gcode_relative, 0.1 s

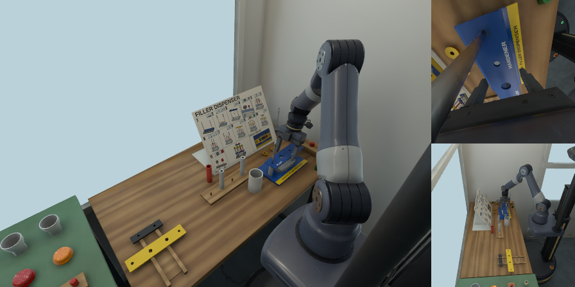R 391 -252 84, -1 24 -97, -100 -3 1, 72. Base. Camera -45 483 778, 62 -49 -62, -64 -77 -3

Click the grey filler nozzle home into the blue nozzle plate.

G91 G1 X-1.1 Y-2.6 Z19.8 A-0.5 B0.1 C1.3 S72.3
